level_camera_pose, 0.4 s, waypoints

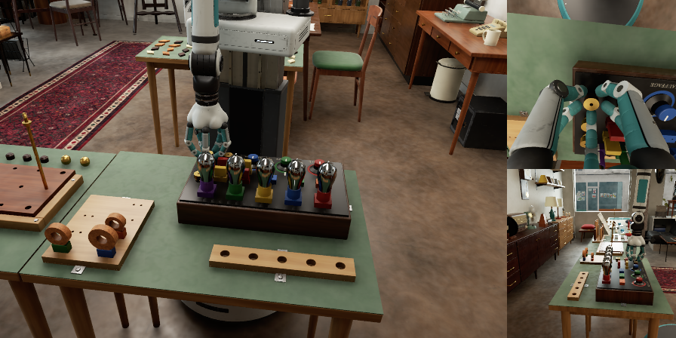R -109 540 956, -1 100 0, 57 0 -82, 33, tips 0 -24 147, 23 -8 146, 14 20 147, -14 20 147, -23 -8 146. Base. Camera 633, 2 53 85, 100 -3 0
R473635489499600500557500418033t500500500i500500500m500500500r500500500l500500500 B500500500

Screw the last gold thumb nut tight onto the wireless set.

R473635489500600500599500489033r501499499
